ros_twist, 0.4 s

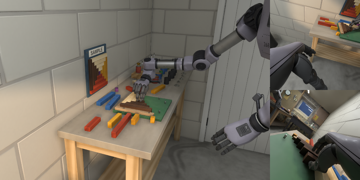R 536 -370 889, 23 51 -83, 33 76 56, 33, tips 15 22 124, 23 71 125, 5 71 125, -11 40 65, -27 37 59. L 236 68 930, -19 -63 -75, -96 -5 29, 96, tips 15 12 123, 26 -105 124, 5 -106 125, -16 -106 122, -40 -102 103. Base. Camera 644 770 1387, -6 -93 -36, -100 6 2

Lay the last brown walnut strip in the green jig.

right_twist: {linear: {x: 0.011, y: 0.024, z: 0.000}, angular: {x: 0.00, y: 0.00, z: 0.00}}
right_gripper: {position: 0.033}
right_thumb: {thumb_x: 0.000, thumb_y: 0.000, thumb_z: 0.000}
right_index: {index_x: 0.000, index_y: 0.000, index_z: 0.000}
right_middle: {middle_x: 0.000, middle_y: 0.000, middle_z: 0.000}
right_ring: {ring_x: 0.000, ring_y: 0.000, ring_z: 0.003}
right_little: {little_x: 0.000, little_y: 0.000, little_z: 0.000}
left_twist: {linear: {x: 0.000, y: 0.000, z: 0.000}, angular: {x: 0.00, y: 0.00, z: 0.00}}
left_gripper: {position: 0.096}
left_thumb: {thumb_x: 0.000, thumb_y: 0.000, thumb_z: 0.000}
left_index: {index_x: 0.000, index_y: 0.000, index_z: 0.000}
left_middle: {middle_x: 0.000, middle_y: 0.000, middle_z: 0.000}
left_ring: {ring_x: 0.000, ring_y: 0.000, ring_z: 0.000}
left_little: {little_x: 0.000, little_y: 0.000, little_z: 0.000}
cmd_vel: {linear: {x: 0.000, y: 0.000}, angular: {z: 0.000}}
